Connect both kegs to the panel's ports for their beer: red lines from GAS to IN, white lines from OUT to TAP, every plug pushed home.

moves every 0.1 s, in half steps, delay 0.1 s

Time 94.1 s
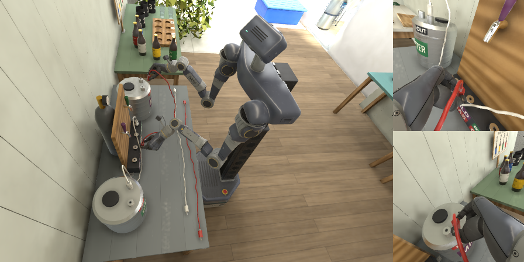C554 R452713502437566458445500584007t516531624i516561626m507545563r490543556l478542551e552737487 L454757402427566517523500597005t516467624i515437625m506455563r490457556l478458551e559736375

hold
hold
hold
hold
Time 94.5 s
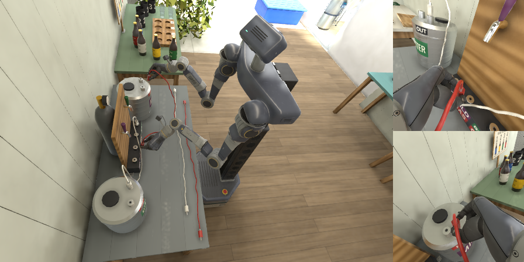C554 R452713502437566458445500584007t516531624i516561626m507545563r490543556l478542551e552737487 L454757402427566517523500597005t516467624i515437625m506455563r490457556l478458551e559736375

hold
hold
R484502486503500494500 L480502506501500493500
R465504473507500487500 L458506511502500487500
R456506469510500485500 L447506512505500484500t500481493i503519493
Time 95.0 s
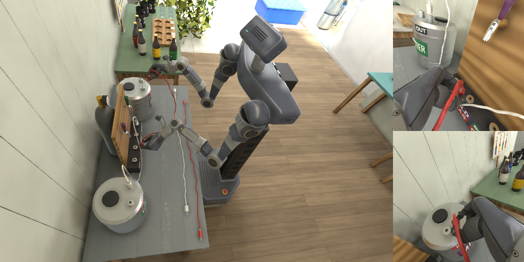C554 R451714501438567459445500584007t516531624i516561626m507545563r490543556l478542551e550737487 L452758403428567517522499597005t516467624i515437625m506455563r490457556l478458551e557735375

R458508472511502487500 L452508512506500486500
R473510478509500491500 L469508510503500489500t501478491i504523491
R488510486503500494500 L485510506t502479492i504521492r500499499
R499506494 L496506502501502497500t501483494i503517494
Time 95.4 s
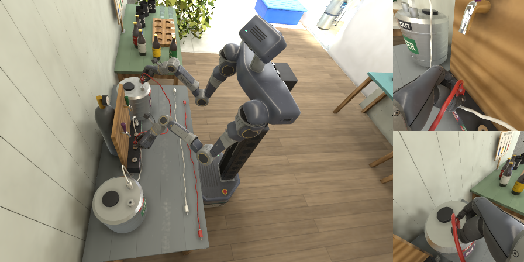C554 R442716496445576464445500584007t516531624i516561626m507545563r490543556l478542551e541734487 L442760406435574519522494597005t515466624i515437625m506455563r490457556l478458551e544730377

R501502497 L500502500
hold
hold
hold
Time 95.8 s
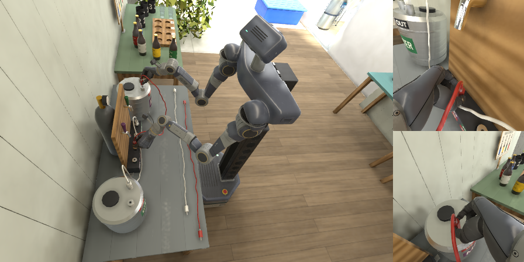C554 R441717495446576465445500584007t516531624i516561626m507545563r490543556l478542551e540734487 L441762406436574520523493597005t515467624i516437625m506455563r490457556l478458551e543729377

hold
R504496498
hold
hold
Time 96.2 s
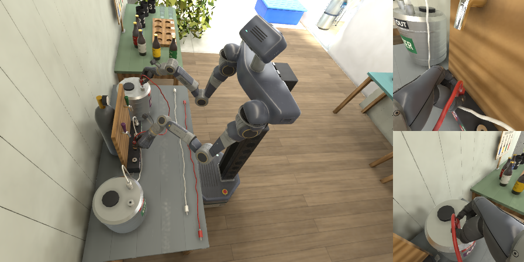C554 R441717495446576465445500584007t516531624i516561626m507545563r490543556l478542551e540734487 L441762406436574520523493597005t515467624i515437625m506455563r490457556l478458551e543729377

hold
hold
hold
hold
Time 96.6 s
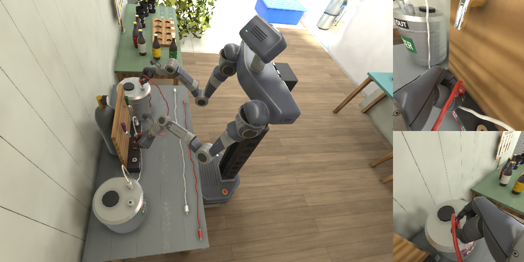C554 R441717495446576465445500584007t516531624i516561626m507545563r490543556l478542551e540734487 L441762406436574520523493597005t515467624i515437625m506455563r490457556l478458551e543729377

hold
hold
L503502496
R503502501 L503506492
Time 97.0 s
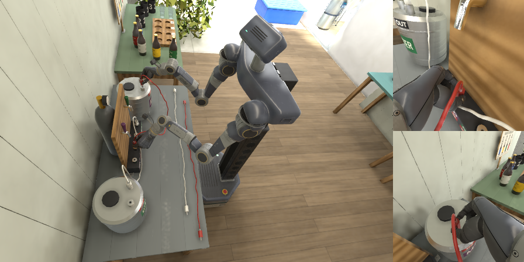C554 R441717495446576465445500584007t516531624i516561626m507545563r490543556l478542551e540734487 L441762406436574520523493597005t515467624i515437625m506455563r490457556l478458551e543729377

R503504501 L503508494
R504506498 L503506496
R504510498 L502508499
R502512499 L502512499
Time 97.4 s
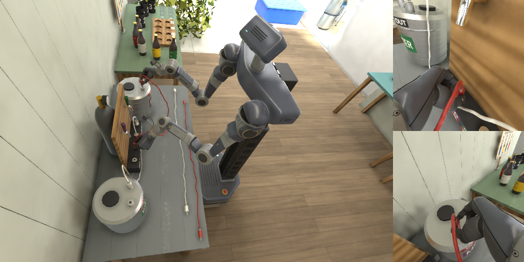C554 R441719495446576465445500584007t516531624i516561626m507545563r490543556l478542551e542734487 L441763405436574520523493597005t515467624i515437625m506455563r490457556l478458551e544730377

R502512499 L503512501
R502512499 L504512498
Rt502519493i503482493 L504510498
Rt502523491i504478491 Lt501479492i503520493
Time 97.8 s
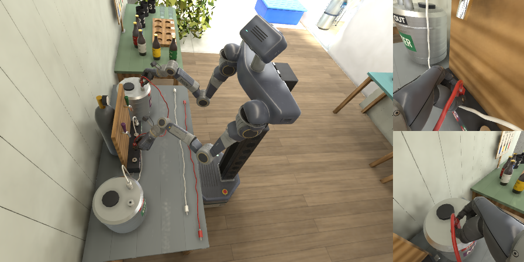C554 R441720495445576465445500584007t517531624i516561626m507545563r490543556l478542551e543735487 L441765405436574520523493597005t516467624i516437625m506455563r490457556l478458551e544730377

Rt502526490i504475489 Lt501475490i504523491
R502506499t502530487i503472486 Lt502472488i505527489
Rt502533485i502468483 Lt502469485i506530486
Rt503536482i506466482 Lt502466483i506533484
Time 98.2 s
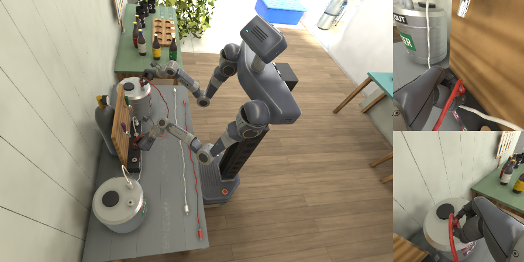C554 R441721495445576465445500584006t517532624i516560625m507545563r490543556l478542551e543735487 L441766405436574520523493597005t517466624i515438625m506455563r490457556l478458551e544730377

Ri507467482 Lt502464482i507534483
hold
Rt503536481i507466481 Lt502464481i507535481
R503512496505492502500t503538480i508464479 L503512501496506500500t503462480i508537480
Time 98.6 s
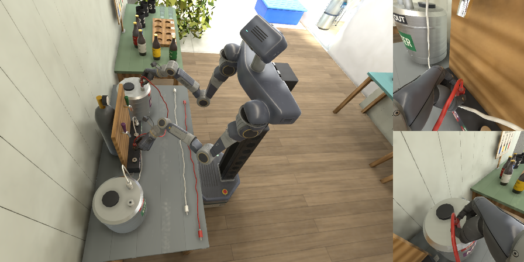C554 R441721495445576465445500584005t518532624i516560625m507545563r490543556l478542551e543735487 L441766405436574520523494597004t517466624i515438625m506455563r490457556l478458551e544730377

R504522495513484507500i508463479 L503522505486516503500
R507532496516478509500 L504528503480522506500t503462479e513506486
R506534499518474509500 L504532500480524506500e516508483
R504538500517476507500 L506538499481524503500
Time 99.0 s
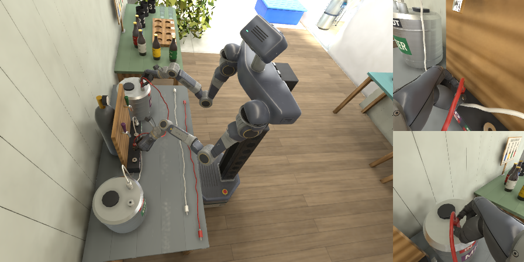C554 R442722495444575465438489577005t519533623i516560625m507545563r490543556l478542551e549736487 L441767406435573520532503595003t519465624i515438625m506455563r490457556l478458551e546731376

R502544499515478503500i508462478 L504536500483520502500i508539479
R501544497511484499500 L504538500487514500500
R499540498504492495500t496532483
R496532497494504489500 L502528499504494491500t498465481
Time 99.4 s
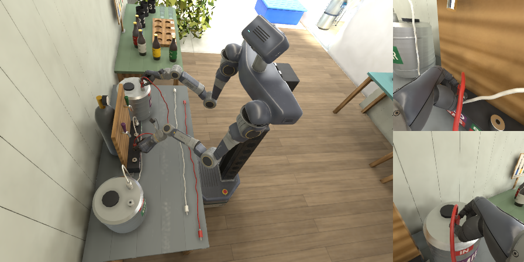C554 R443724495443574465428475565000t526540621i515564626m507545563r490543556l478542551e555738487 L442769406434572520546518587002t524463622i516437625m506455563r490457556l478458551e550732373

R495520498487516484500 L499518498514484488500
R495512498486520482500 L500510500519480488500
R496506497484520483500 L500504500518480491500
R498506496489514488500 L500504500512486493500
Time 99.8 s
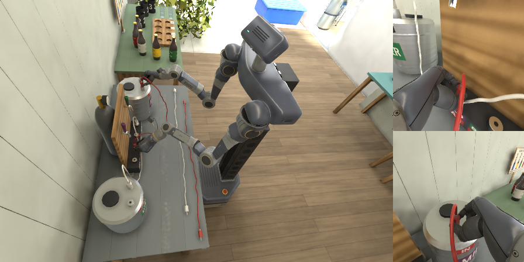C554 R442724495444575465433483572000t526539621i515564626m507545563r490543556l478542551e552737487 L442769406435573520539509592002t522463623i516437625m506455563r490457556l478458551e548732374

R499506498494506494500
Rt498532483 L502506499
L502506499501498497500
hold
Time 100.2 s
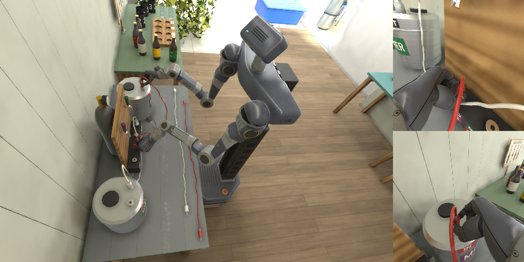C554 R442724495445576465437489577002t524538622i515564626m507545563r490543556l478542551e549737487 L441769406436574520533504594003t520464623i516437625m506455563r490457556l478458551e546731376

Rt498529485i508462481
Rt499514494i503482494
R501506497t500499500i500501500
R501504497t500499500i500502500
Rt500498500i500503500
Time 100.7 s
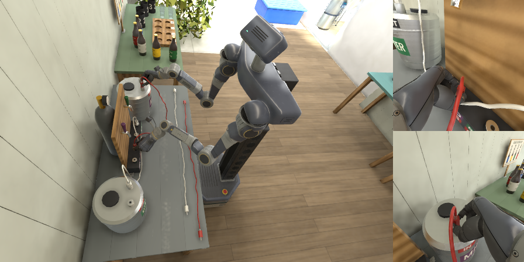C554 R442724495445576465437490577003t525536622i515564626m507545563r490543556l478542551e549737487 L441769406436574520533504594003t520464623i516437625m506455563r490457556l478458551e546731376

Rt499497500i500503500
Rt496493501i500504500m500500502r500499502l500499501
Rt492491502i500502500m500498507r500498506l501498505
Rt492493502i500500499m500498507r500499505l500499504
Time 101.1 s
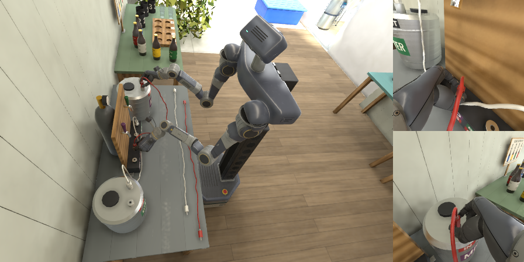C554 R442724495446576465437490577011t523531623i515569626m507545564r490542557l478541551e549737487 L441769406436574520533504594003t520464623i516437625m506455563r490457556l478458551e546731376

Rm500499507r500499503l500500505
Ri500499500m500499504r500500502l501499504
R502484499497504499500t499500500m500500502r500500502l501499504
R502466499492508497500m499500502r500500502
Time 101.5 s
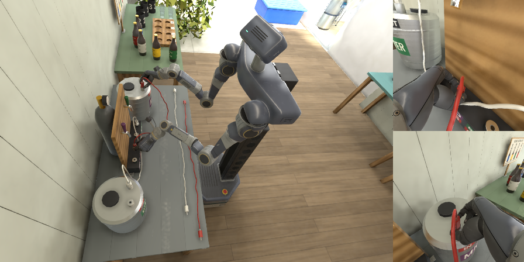C554 R442724495446576465437491577015t516525625i515569625m507543572r490541562l478539557e548736487 L441769406436574520533504594003t520464623i516437625m506455563r490457556l478458551e546731376

R500458500492510497500i500499500r500500502
R501460502492508497500r500500502
R502472499495506498500m500501501r500500502
R502488499
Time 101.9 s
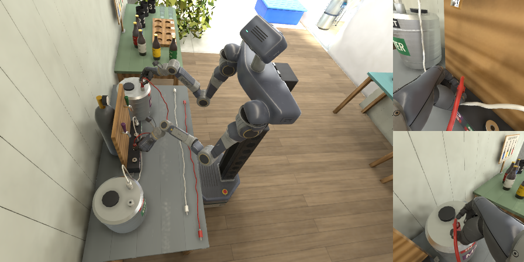C554 R442716495444575464442497582015t516526624i515569626m506543573r490541564l479539559e541734487 L441769406436574520533504594003t520464623i516437625m506455563r490457556l478458551e546731376

hold
hold
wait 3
R499500498
hold
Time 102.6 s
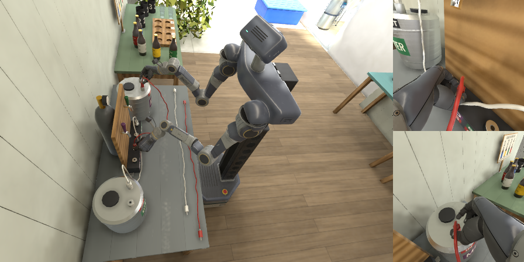C554 R442715495444575464443497582015t516526624i515568626m506543574r490541565l479539559e541734487 L441769406436574520533504594003t520464623i516437625m506455563r490457556l478458551e546731376

hold
R502500499
hold
Rt499506500i500493500
R503502501t499505500
R504504500t501516496i502484496m500500499r500500499l500500499
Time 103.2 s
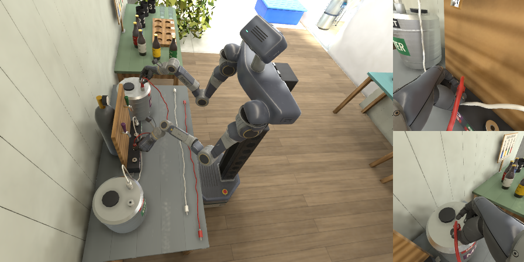C554 R442715495444575464443497582011t515528625i515565626m506543574r490541565l479539559e541734487 L441769406436574520533504594003t520464623i515437625m506455563r490457556l478458551e546731376

Rt500504500i500495500m500500501r500499501l500500501
R502500499t500502500i500497500
Rt500502499i500498499m500500501r500500501l501500500
Rt500506498i501493497m500500498r500501498l501500498
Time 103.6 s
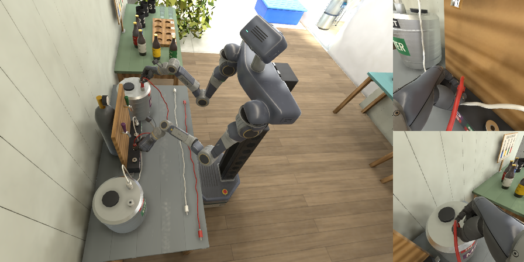C554 R442716495444575464443497582000t515536623i516555624m506544574r490540566l479539559e542734487 L441769406436574520533504594003t520464623i515437625m506455563r490457556l478458551e546731376

Rt501507498i501493498m500500497r500500497
Rt501505499i501496499m500500497r500500497l500500497
Rm500500497r500500498
Rr500501498l500501498
Rm500500498
hold
R502504499
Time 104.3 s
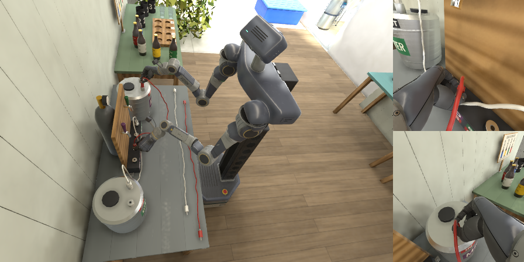C554 R442716495444575464443497582000t516536623i517555624m506544570r490541562l479540556e542734487 L441769406436574520533504594003t520464623i515437625m506455563r490457556l478458551e546731376

R502512499
R500524500
R499534498t500505499i500495499
R497544499t499507498
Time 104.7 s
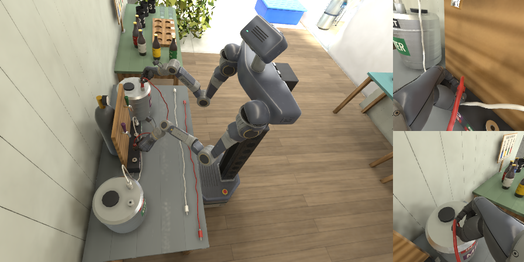C554 R442717495442573464443495582000t517536624i517555624m506544569r490541562l479540556e544735487 L441769406436574520533504594003t520464623i516437625m506455563r490457556l478458551e546731376

R499554498t499508498i500493498m500500499r500500499
R499552498t499510497i501491497
R502554499t498511497
R502552499t498512496i501490496l500500499
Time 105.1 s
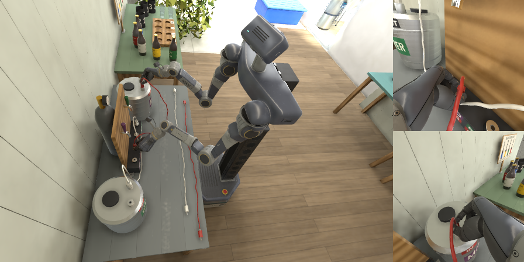C554 R442719495441572464443494582000t519536624i517555624m506544569r490541561l479540555e546736487 L441769406436574520533504594003t520464623i516437625m506455563r490457556l478458551e546730376

R499538498t497513496i501488496m500500499r500501499
R499526498t497514495i501487495
R501514497i502486495m500500498r500501499
R503506496t498516494i502485494r500500499l500500499
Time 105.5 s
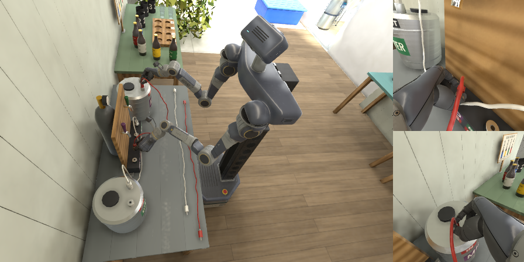C554 R442719495442573464443495582000t519536624i517555624m506544568r490542560l478540555e545736487 L441769406436574520533504594003t520464623i516437625m506455563r490457556l478458551e546731376

R504506498t498517494i502484493
Rt499518493i502482492m500500499r500500498l500501499
Rt500519493m500501498l501501499
Rt500520492i504480491r500501498l501501498
Rt500519493i504481492l500500499 Lt500475489i505528488
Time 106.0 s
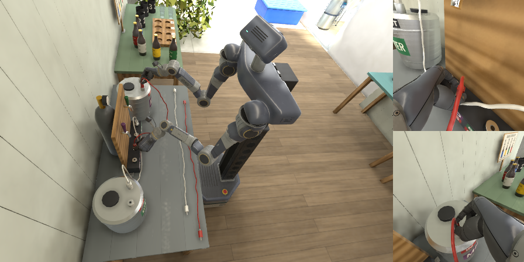C554 R442718495444574464443496582000t518537624i516556625m506545565r490542558l479541553e544735487 L441769406436574520533504594003t520464623i515437625m506455563r490457556l478458551e546731376

R506508499t499509496i502491496m500500502r500500502l501499501 L504506498t500494498i501507498
R507508501t498495500i500506500m500500504r500497504l501497503 L505506497t500501500i500499500
Rt497486501i499514501m500499507r500498507l500499504 Lt500502500i500497500
Rt497485501i498516501m500499504r500500504l500499503 L505506497t499503500i500497500
R505504502t497486501i498515501m500500502r500500504l500499503 L505502497t499506500i500495500m500500501r500501501l500500501
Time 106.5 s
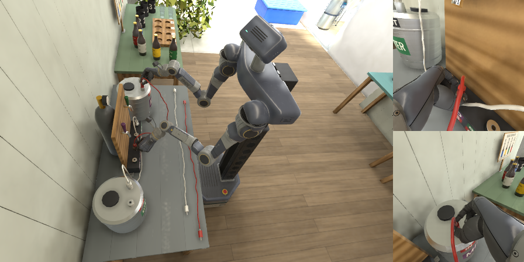C554 R442720495444575464443497582014t516526624i515567625m506544571r490540563l479539556e544735487 L442770406436574520533503594008t521467624i515434625m506455563r490457556l478458551e547731375

R512498505t499495500i499505500m500500502l500500502 L512496496t497511500i500493500m500501506r500502504l500502504
R529492516t500499500i500499500l500500502 L533492489t496508501i500497500m500502507l500501503
R547492529504498498500t500502500 L554488478499502498500m500501507r500502506l501502505
R562502544512492493500m500500502l500500501 L575488463492508493500t497501501m500500506r500500504l501500503
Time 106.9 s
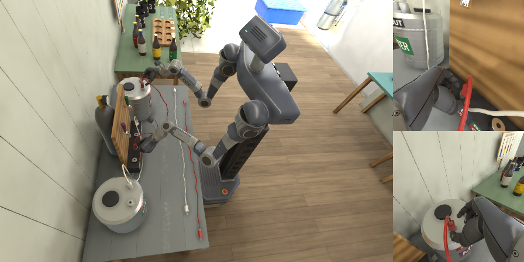C554 R448719499445576464442497582021t515522624i515572626m507544573r491540565l479539559e548736487 L448768403437575520533503594019t517477624i515429625m506457569r490459560l478460554e554734374

R564518552521486489500t500501500 L583490452484512486500m500500502r500500504l500500503
R553530549527482486500 L574496447479516482500t499500500m500500502r500500502l500500502
R540536542528482485500 L560500446475518479500m500499502r500500502
R532538535528482485500 L551504446474518477500r500500502l500500501
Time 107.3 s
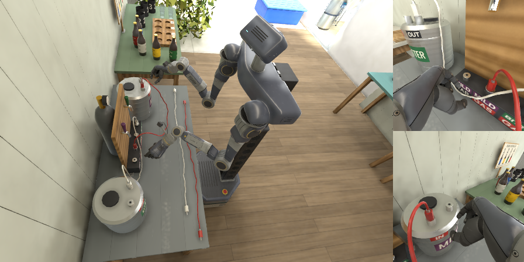C554 R459724509455585472434489574020t515522624i515571626m507544574r491540566l478539559e553737488 L463767393447583516543510590019t515477625i515429625m506457572r490459564l478460558e569738374

R528540532529482487500 L547506448474518477500l500500501
R528540532529480487500 L548506450475518479500m500500501r500501501
R528540531528482485500 L548504450475518479500
R528540531528482485500 L546504451475520479500
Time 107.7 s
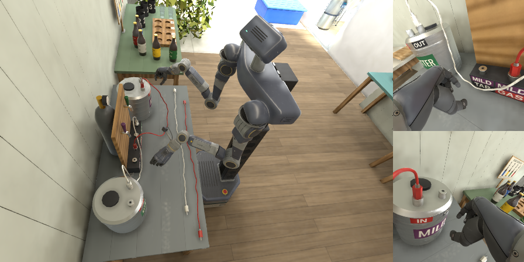C554 R466734518469594488421482559020t515522624i515571626m507544574r491540566l478539559e560738487 L475769380466594504559518579019t515477625i515429625m506456574r490460566l478460559e585739379

R528540531531482486500 L546506451476520476500l501501501
R526540532531482486500 L546508451474518477500
R527542529528482485500 L548506450474518477500
R528542531528482485500 L548506450474518477500
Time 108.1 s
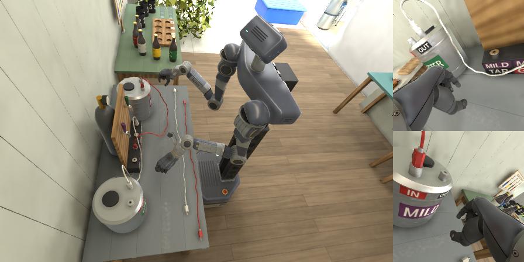C554 R472744525481598506412480543020t515522624i515571626m507544574r491540566l478539559e565739485 L486770369482598490573520565019t515477625i515429625m506457574r490460566l479461560e593737385

R528542531529482487500 L549506452475518479500
R528542531529482487500 L547508452475520479500
R528542531529482487500 L546508451474520477500
R528542531528482485500 L546508451474518477500
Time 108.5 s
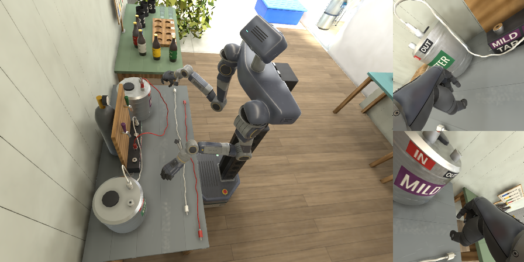C554 R477752532488597523406482528020t515522624i515571626m507544574r491540566l478539559e570739483 L495772359494597476583519552019t515477625i515429625m506457574r490460566l479461560e598736389

R529542530528482485500 L547506452477518478500
R529542530529480487500 L549508452477518478500e524488524
R529544530529480487500 L549508452474518477500e524488524
R528542531529482487500 L549508452474518477500
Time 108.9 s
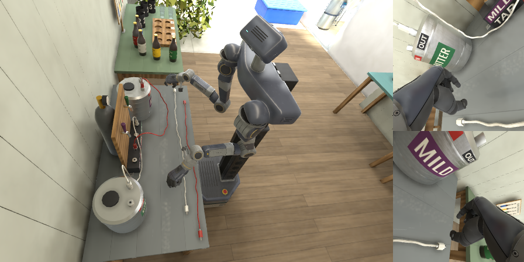C554 R484762540494589544401489508020t515522624i515571626m507544574r491540566l478539559e577738479 L507774346506590456593511535019t515477625i515429625m506457574r490460566l479461560e604733394

R528542531528482485500 L547508452475520479500
R529544530528482485500 L547510452475520479500
R528540528527484488500 L548508454477518478500
R525536525524486490500 L542508460481514481500
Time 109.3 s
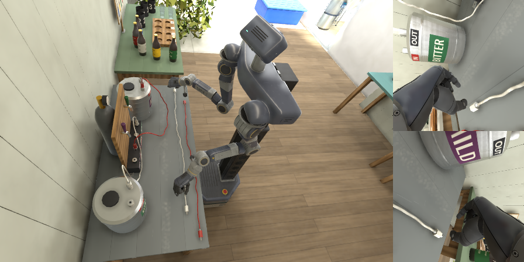C554 R489770547496580560400499496020t515522624i515571626m507544574r491540566l478539559e580737478 L516775336512580441598501522019t515477625i515429625m506457574r490460566l479461560e608731396

R520528521519488490500 L534506466484512486500
R516522514514490493500 L525504475487510489500
R509514509509494495500 L517502484492506493500
R505506504 L510502493496502497500
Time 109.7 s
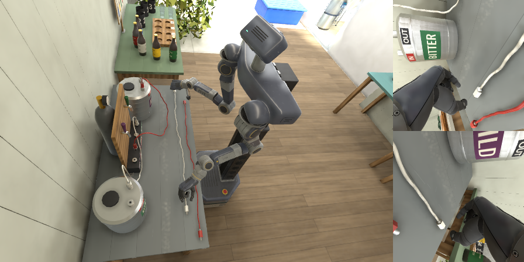C554 R493776551496571570401507487020t515522624i515571626m507544574r491540566l478539559e583736476 L523776329514571431599493513019t515477625i515429625m506457574r490460566l479461560e612729397

R503500501503500501500
hold
R500498500500500500500
hold
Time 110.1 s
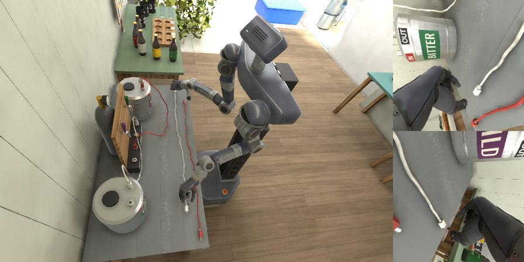C554 R493776552496570571401507487020t515522624i515571626m507544574r491540566l478539559e583736476 L524776329515571431599493513019t515477625i515429625m506457574r490460566l479461560e612729398

hold
R502500499
hold
R499510507 L502512495
R497526520 L501530486
R493540529500498500500 L500542479
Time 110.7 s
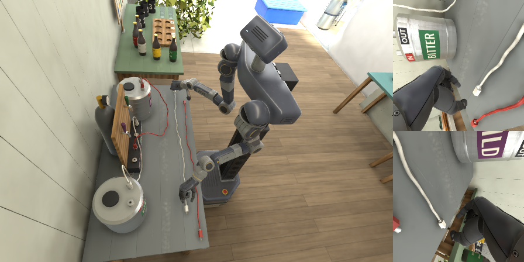C554 R493778553496571571401507487020t515522624i515571626m507544574r491540566l478539559e581737477 L524778328515571431599493513019t515477625i515429625m506457574r490460566l479461560e611730397

R492546531 L500550479
R495546525 L502548483
R498542517 L503542489
R500532509 L502532495
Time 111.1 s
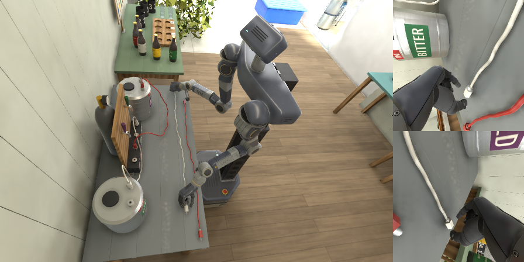C554 R491788559496571571401507486020t515522624i515571626m507544574r491540566l478539559e576738479 L524788324515571431599492513019t515477625i515429625m506457574r490460566l479461560e608731397

R501520502 L502522499
R502510499 L502512499
hold
L503504501
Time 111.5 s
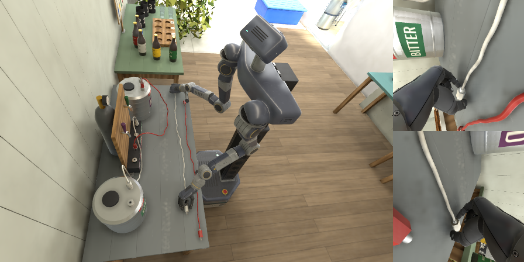C554 R491792560495570571401507486020t515522624i515570625m507544574r491540566l478539559e575738479 L523792323514571431599493513019t515477625i515430625m506457574r490460566l479461560e607731397

hold
Rt500502500i500498500 Lt500498500i500501500
Rt500505500i500495500 Lt500494500i500504500
hold
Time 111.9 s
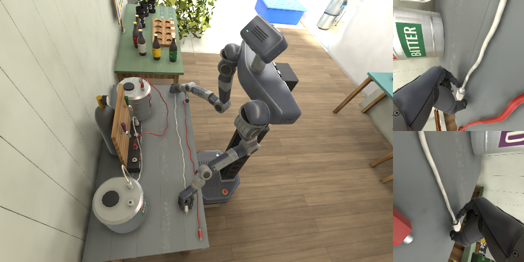C554 R491792560495570571401507486019t515523624i514570625m507544574r491540566l478539559e575738479 L523792324514571431599493513018t515476625i515430625m506457574r490460566l479461560e607731397

Rt500505500i501494500 Lt499495500i500505500
Rt500504500i501493500 Lt500495500i501506500
Rt500504500i501493500 Lt500495500i501506500
Rt500504500i501492500 Lt500495500i501507500
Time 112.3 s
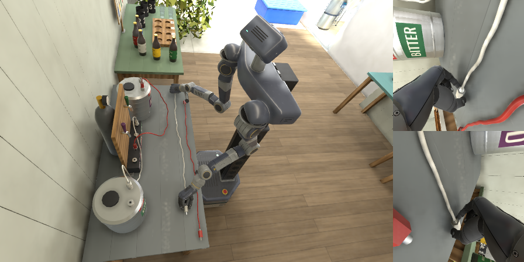C554 R491792560495570571401507486011t515529624i515566626m507544574r491540566l478539559e575738479 L523792324514571431599493513009t515469625i515433626m506457574r490460566l479461560e607731397

Rt500504500 Lt500498499i501505499
Rt501509497i502487496m500500499 Lt501484494i503518494m500500498r500500499l500499499
R504504500t503523491i505474489m500500497r500501498l501501498 Lt503471488i506530487m500500497r500500497l501500497
Rt504535483i507464480r500500497 L504502500t504464482i507536482m500500497
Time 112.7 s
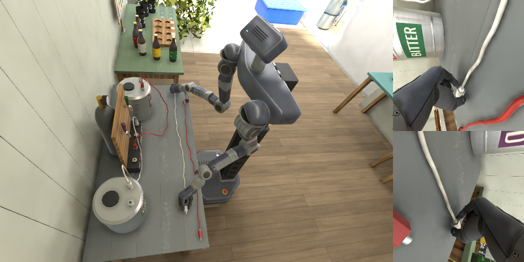C554 R491792560495570571401507486008t515530625i515563627m507544574r491540566l478539559e575738479 L523792324514571431599493513006t515467624i515435626m506456574r490460566l479461559e607731397

R504488495494502501500t504536483i506465481m500500497l501501497 L505486504503498501500m500500497r500500497l501500497
R507468487488504504500t504536483i504465481m500500497r499500497 L501464511507494505500m500500497r500500497l500500497
R500440487484510508500t504532486i504470485m500500497r499500497l500500498 L493444517514490513500t503470486i506531486m500500497
R492426481478514509500t503525490i503477490m500500497r500500497l500500498 L483436523519486519500t502478491i504524491m500500497r500500497l500500498
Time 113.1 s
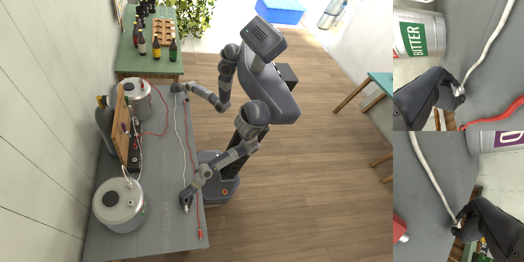C554 R491787558495574567401504488005t515532624i516560625m507544570r490540562l479540556e577738479 L523787325514574434599496516004t516465624i516437625m506456570r490460561l479461555e609731397

R484426479473516512500t502518494i502484494m500500497r500500497l500500498 L475444529522484520500t501485495i503517495m500500497r500500497l500499498
R479432477472516515500m500500497l500501498 L467456531523482522500m500500497l500499498
R474440477472516515500t505517494i496483493m500500497r500501497l500501498 L462466531523482522500i502517494m500500497r500499498l500499498
R473446478471518513500i501483494m500500497l500501498 L460472532523482522500m500500497
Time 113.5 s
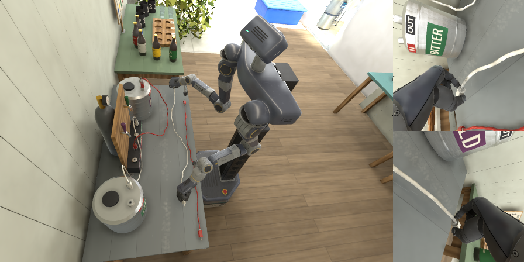C554 R487772553494585552400493501006t515531624i516561625m507544566r490540559l478541553e574738480 L517777332509585448596508529005t516466624i516437626m507456566r490460558l479460553e607731397

R471448479471518513500 L459478533523482522500
R471452479472516515500 L459482533523482522500t501483494m500499498r499499499l500499499
R471452479473516514500t500517494m500501499r500501499l500501499 L457482534523482522500
R471452479471516513500 L457484534523482522500
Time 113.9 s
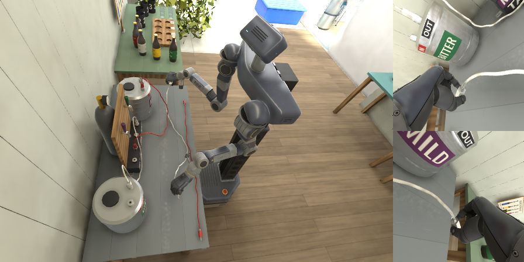C554 R481763548491593536402485514006t518532624i517561626m507544564r490541557l478541552e569739482 L508773339501593463590516542005t516467624i516437625m507456563r490459557l478459552e604733395

R473454478471516513500 L459486533523482522500r500498499
R473454478472518515500r499502499 L459486533523482522500
R473454478472518515500 L459484533524482524500
R474454480471516513500 L459484533522482525500
